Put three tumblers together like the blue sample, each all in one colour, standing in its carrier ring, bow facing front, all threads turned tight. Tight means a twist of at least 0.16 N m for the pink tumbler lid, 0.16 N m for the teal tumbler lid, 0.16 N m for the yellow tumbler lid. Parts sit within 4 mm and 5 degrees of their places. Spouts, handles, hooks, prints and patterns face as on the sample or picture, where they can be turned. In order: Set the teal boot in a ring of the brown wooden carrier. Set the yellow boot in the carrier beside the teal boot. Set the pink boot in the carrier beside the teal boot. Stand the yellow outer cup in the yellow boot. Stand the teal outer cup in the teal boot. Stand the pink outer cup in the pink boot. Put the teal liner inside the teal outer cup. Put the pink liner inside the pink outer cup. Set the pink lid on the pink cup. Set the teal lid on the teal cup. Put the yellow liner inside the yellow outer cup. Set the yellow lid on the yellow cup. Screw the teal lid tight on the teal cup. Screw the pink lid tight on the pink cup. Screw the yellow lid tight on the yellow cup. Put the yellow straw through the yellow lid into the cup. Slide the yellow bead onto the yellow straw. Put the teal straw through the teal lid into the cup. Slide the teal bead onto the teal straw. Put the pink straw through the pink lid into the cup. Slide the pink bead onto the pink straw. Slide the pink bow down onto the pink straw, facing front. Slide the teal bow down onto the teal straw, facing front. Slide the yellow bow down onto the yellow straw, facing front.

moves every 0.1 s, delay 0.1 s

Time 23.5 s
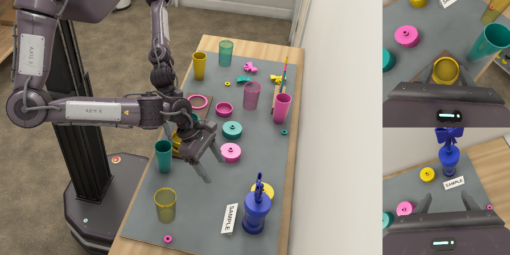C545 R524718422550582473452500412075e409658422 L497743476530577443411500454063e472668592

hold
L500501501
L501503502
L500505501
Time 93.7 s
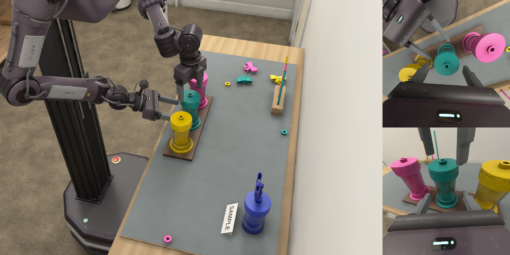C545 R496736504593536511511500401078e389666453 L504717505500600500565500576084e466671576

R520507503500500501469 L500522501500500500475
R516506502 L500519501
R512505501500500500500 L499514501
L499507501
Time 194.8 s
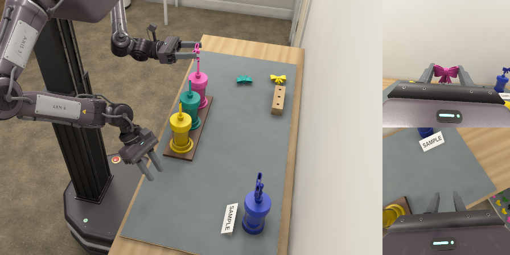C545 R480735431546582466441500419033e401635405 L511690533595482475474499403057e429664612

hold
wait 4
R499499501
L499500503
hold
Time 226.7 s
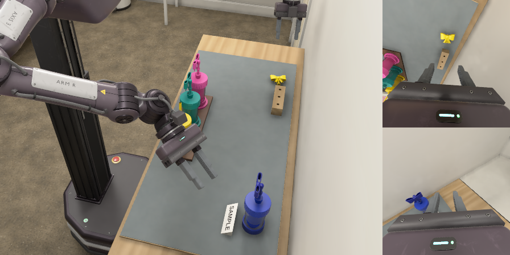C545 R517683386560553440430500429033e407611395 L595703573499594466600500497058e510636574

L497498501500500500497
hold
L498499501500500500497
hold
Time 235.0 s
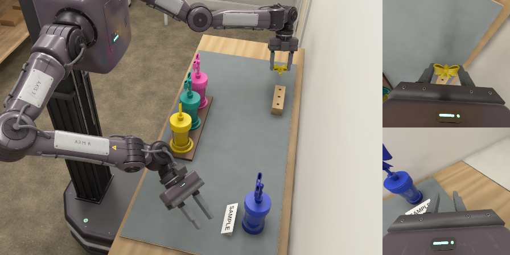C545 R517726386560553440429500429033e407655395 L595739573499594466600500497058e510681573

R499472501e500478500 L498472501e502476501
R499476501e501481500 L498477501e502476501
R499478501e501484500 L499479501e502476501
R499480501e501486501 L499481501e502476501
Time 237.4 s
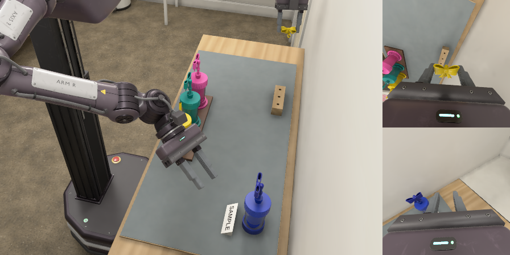C545 R517683386560553440430500429033e407611395 L595696573499594466600500497058e510636573

L486497498507503495500
L478493492512506492500
L471488487516509489500
L466485481516512489500
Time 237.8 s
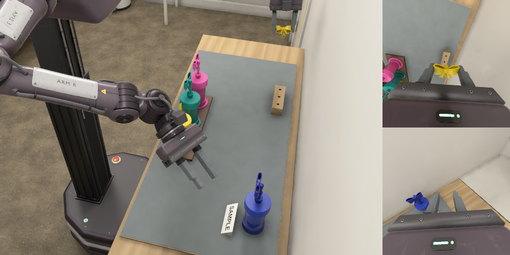C545 R517683386560553440430500429033e407611395 L589694570506598480599491490058e502647571

L464483479516514491500
L464482478516516492500
L465483477514517492500
L465484474513517493500
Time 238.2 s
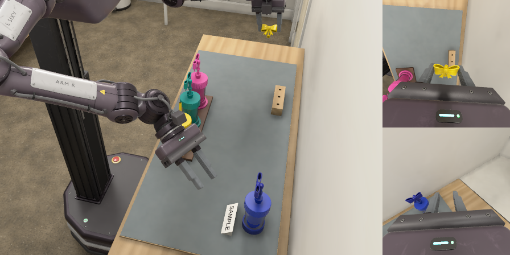C545 R517683386560553440430500429033e407611395 L573686559519598501592483465058e488660582

L465484473513517493500
L465485472512518492500
L465487472511518492500
L465488471511518492500
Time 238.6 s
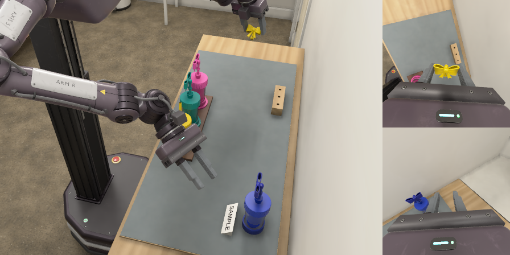C545 R517683386560553440429500429033e407611395 L558680546532594513577482439058e485660596

L465490470510518491500
L466492469509518490500
L467494468508518490500
L468496467508517489500
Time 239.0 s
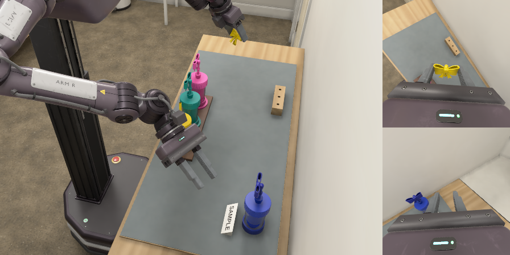C545 R517683386560553440430500429033e407611395 L543677531548586516554484417058e490654602

L468498466507517489500
L468500466506517488500
L468503465506516487500
L468505465505515487500
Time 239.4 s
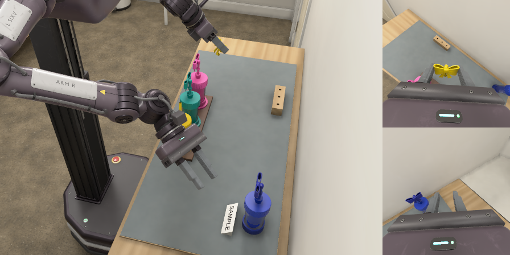C545 R517683386560553440429500429033e407611395 L528677515566575510529488405058e499646600

L469507465504515487500
L469509466504515486500
L470511467504514486500
L470512468503513486500
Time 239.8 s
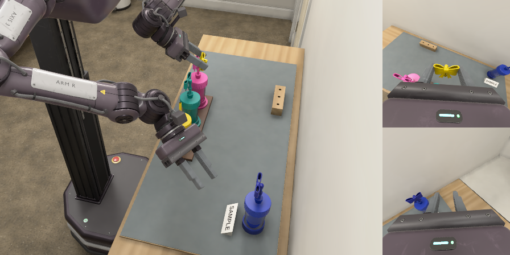C545 R517683386560553440429500429033e407611395 L515681499581559499504492400058e509637583

L471513470502512487500
L476511475501510489500
L482509481500508492500
L487507487500505494500
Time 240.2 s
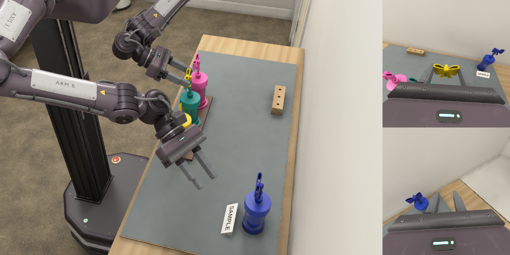C545 R517683386560553440430500429033e407611395 L504686486589542486486496401058e510632560

L490506491500504496500
L491505493500503497500
L492504493500503496500
L492504493500503496500
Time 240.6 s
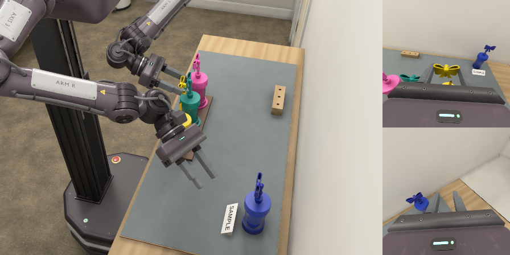C545 R517683386560553440430500429033e407611395 L500689482591536481480497402058e507632551

L492504493500503497500
L493504494500502497500
L495503496500502498500
L497501499500501499500
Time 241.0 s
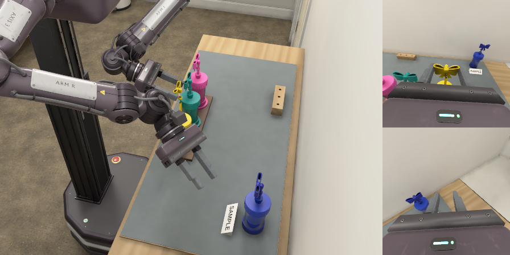C545 R517683386560553440430500429033e407611395 L497691478592531477477499403058e504632546

hold
hold
hold
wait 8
L500502501500501501500
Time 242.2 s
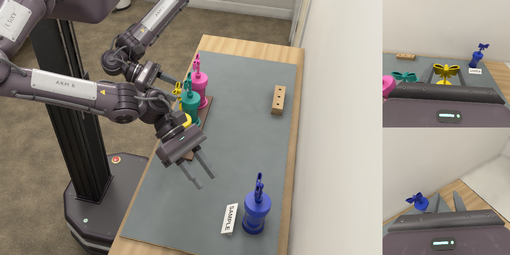C545 R517683386560553440430500429033e407611395 L497691478592531477476499403058e504632545

L501504500501501501500
L501504500
L500504501
L499504501
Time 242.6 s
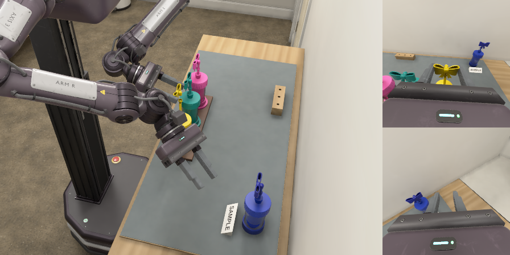C545 R517683386560553440430500429033e407611395 L497693477592532477475500403058e504632545

L499504501
L499504502
L499504502
hold
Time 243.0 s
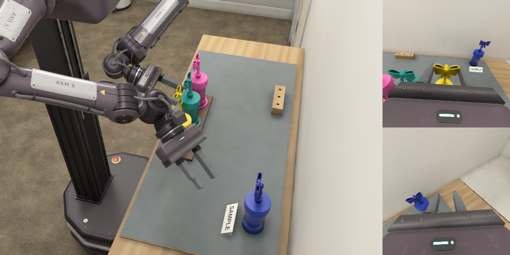C545 R517683386560553440430500429033e407611395 L497695477592532477475500403058e503633545

L499501501
hold
hold
hold
L500500501500500500517
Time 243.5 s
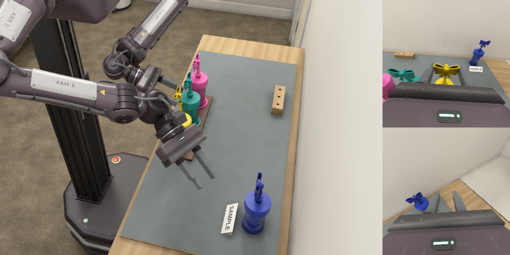C545 R517683386560553440430500429033e407611395 L497696477592532476475500403058e503633545

hold
hold
hold
hold
hold
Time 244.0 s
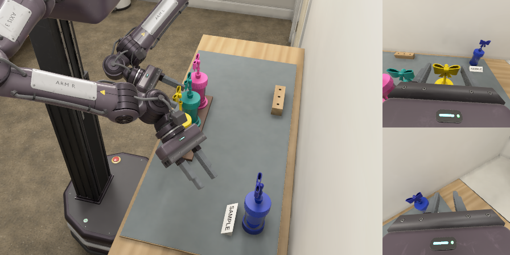C545 R517683386560553440430500429033e407611395 L497696477592532476475500403075e503633545

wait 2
L499491502501500503500
L500484501502500507500
L501483501503499510500
L501486502503499513460
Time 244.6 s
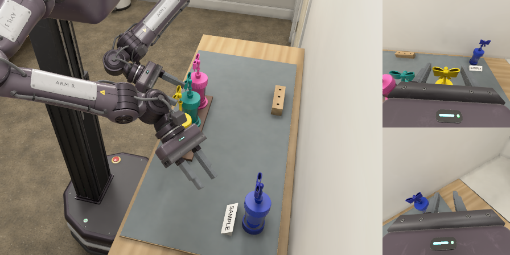C545 R517683386560553441430500429033e407611395 L497693477590537477475500403075e505633548

L500491501503499511460
L500496501502500507460
L500499501501500503460
L499500501500500501460
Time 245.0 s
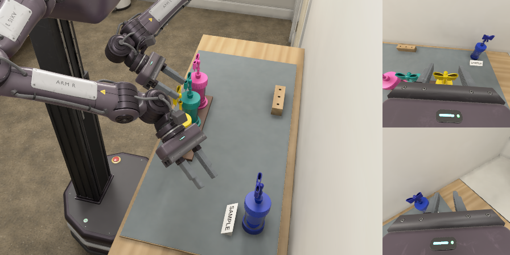C545 R517683386560553440430500429033e407611395 L498689477583552480476500403055e506638558

L499500501500500500460
hold
hold
hold
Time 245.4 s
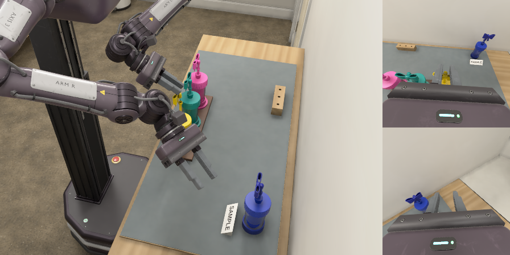C545 R517683386560553440430500429033e407611395 L498689477582553480476501403009e506639558

hold
hold
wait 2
L499504501
L498509501
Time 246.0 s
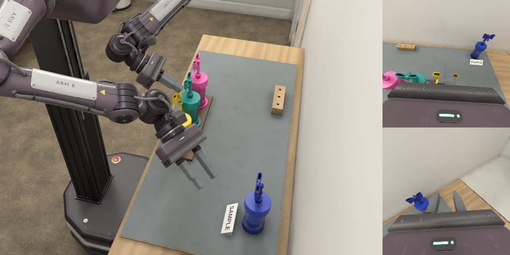C545 R517683386560553440430500429033e407611395 L498689477583553480476501403000e506639558

L499511502
L500510501
L500511501
L500511501
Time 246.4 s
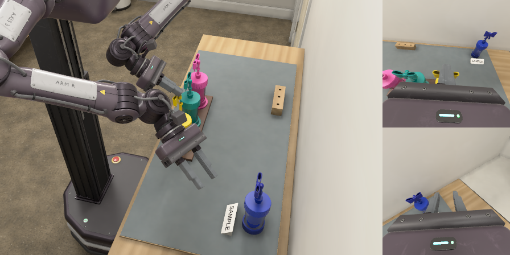C545 R517683386560553440430500429033e407611395 L498693477583553480477500403000e505639557

L500511501
L500511501
L500511502
L499510502
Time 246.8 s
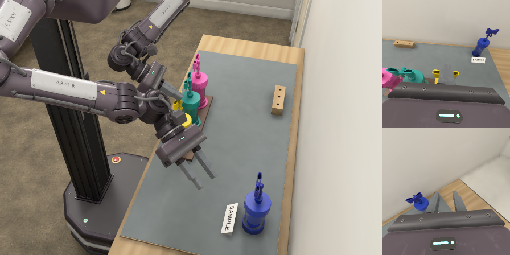C545 R517683386560553440430500429033e407611395 L498697477583553480477500403000e504640556

L499507502
hold
hold
hold
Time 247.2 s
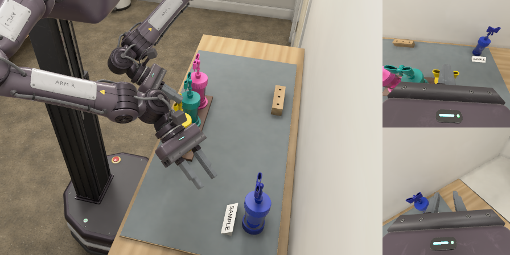C545 R516683386560553440430500429033e407611395 L498700477583552480477500403000e504640556

R500499501500500500527 L500494501
L500485502
L498477506
L494475512499500500540
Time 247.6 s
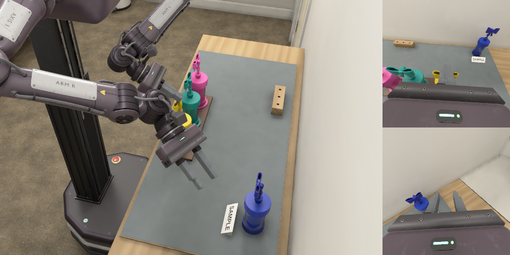C545 R517683386560553441430500429033e407611395 L498697477583553480476501403000e504640557

L488482523500500500540
L484492534500500500540e506496512
L482498537500500500540e505496511
L484501534500499500540e504496507
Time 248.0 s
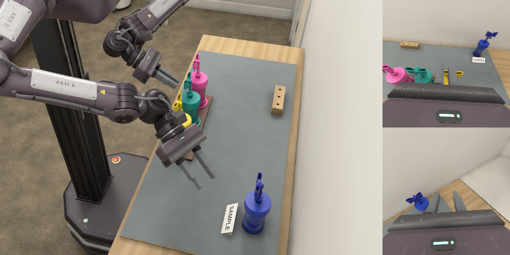C545 R517683386560553441430500429035e407611395 L493689486582553480476500403016e508637561

L488501525500499499529e502497503
L492500516
L495499508500500500500
hold
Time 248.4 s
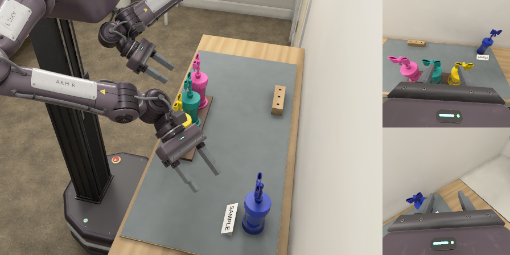C545 R517683386560553440430500429060e407611395 L488690497583552480476500403059e509635563

hold
hold
hold
hold
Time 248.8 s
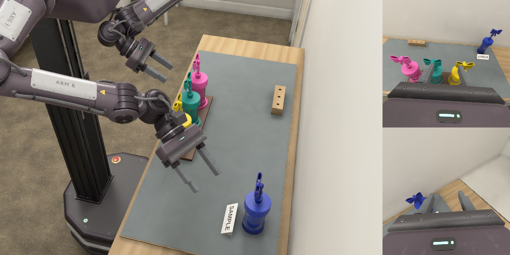C545 R517683386560553441430500429060e407611395 L488690498582553480476500403059e509635563

hold
hold
hold
hold
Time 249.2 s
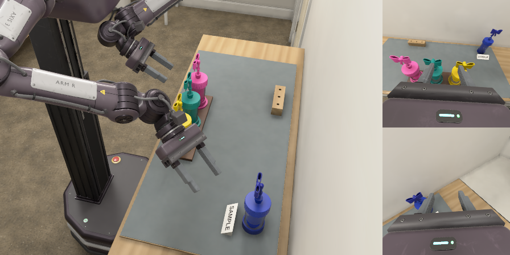C545 R517683386560553441430500429060e407611395 L488690498583553480476500403059e509635563

done
